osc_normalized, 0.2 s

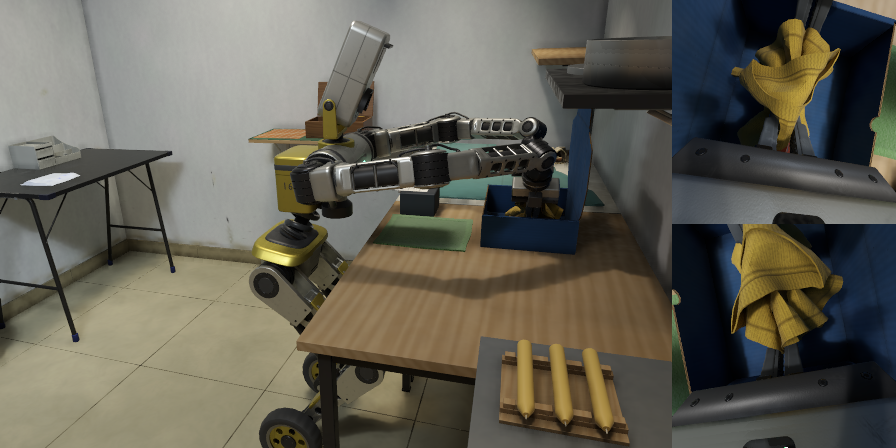R 574 36 834, 0 45 -89, 100 2 1, 4. L 572 144 849, 5 -50 -86, -100 -4 -3, 15. Base. Camera 526 -1364 1307, -32 88 -34, 94 33 -4

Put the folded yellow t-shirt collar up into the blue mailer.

[0.000, -0.004, 0.074, 0.031, -0.001, -0.015, 1.00, 0.051, -0.006, 0.008, 0.033, -0.084, 0.046, 0.85, 0.000, 0.000, 0.000]
